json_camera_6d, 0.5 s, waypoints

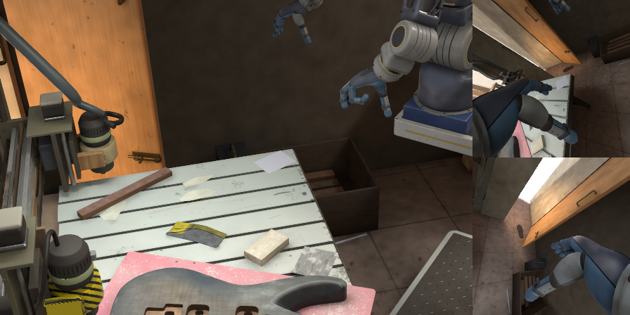R 149 -324 2114, 7 83 55, -82 -27 51, 81, tips 13 -10 103, 18 89 104, 3 90 105, -11 90 102. L 289 -111 1738, 7 83 55, 82 27 -51, 81, tips 13 11 103, 20 -89 104, 5 -89 105, -8 -33 60. Camera 1914, -7 -83 -55
{"right": {"position": [0.149, -0.324, 2.114], "rotation": [-0.572, 0.490, -0.657, -0.817, -0.269, 0.511], "gripper": 0.081, "thumb": [0.013, -0.010, 0.103], "index": [0.018, 0.089, 0.104], "middle": [0.003, 0.090, 0.105], "ring": [-0.011, 0.090, 0.102]}, "left": {"position": [0.289, -0.111, 1.738], "rotation": [0.572, -0.490, 0.657, 0.817, 0.269, -0.511], "gripper": 0.081, "thumb": [0.013, 0.011, 0.103], "index": [0.020, -0.089, 0.104], "middle": [0.005, -0.089, 0.105], "ring": [-0.008, -0.033, 0.060]}}

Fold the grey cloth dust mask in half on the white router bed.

{"right": {"position": [0.149, -0.324, 2.114], "rotation": [-0.572, 0.491, -0.657, -0.817, -0.269, 0.511], "gripper": 0.081, "thumb": [0.013, -0.010, 0.103], "index": [0.018, 0.089, 0.104], "middle": [0.003, 0.090, 0.105], "ring": [-0.011, 0.090, 0.102]}, "left": {"position": [0.245, -0.097, 1.726], "rotation": [0.572, -0.490, 0.657, 0.817, 0.269, -0.511], "gripper": 0.053, "thumb": [0.013, -0.008, 0.105], "index": [0.020, -0.069, 0.105], "middle": [0.005, -0.072, 0.105], "ring": [-0.009, -0.034, 0.056]}}
